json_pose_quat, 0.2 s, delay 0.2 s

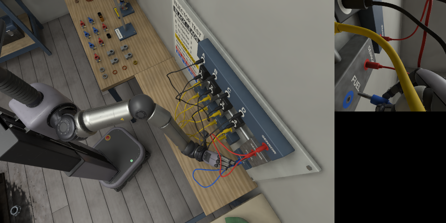R 372 -694 1059, 39 -91 -11, -27 -23 93, 3, tips 12 28 105, 13 49 106, 6 38 53, -8 36 48. Base. Camera 174 -617 1819, 24 31 -92, 66 -75 -8
{"arm": {"position": [0.372, -0.694, 1.059], "rotation": [0.619, 0.745, 0.021, 0.246], "gripper": 0.003, "thumb": [0.012, 0.028, 0.105], "index": [0.013, 0.049, 0.106], "middle": [0.006, 0.038, 0.053], "ring": [-0.008, 0.036, 0.048]}, "base": [0.000, 0.000, 0.000]}

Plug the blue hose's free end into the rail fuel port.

{"arm": {"position": [0.376, -0.692, 1.050], "gripper": 0.000, "thumb": [0.013, 0.038, 0.103], "index": [0.014, 0.040, 0.103], "ring": [-0.008, 0.036, 0.047]}}
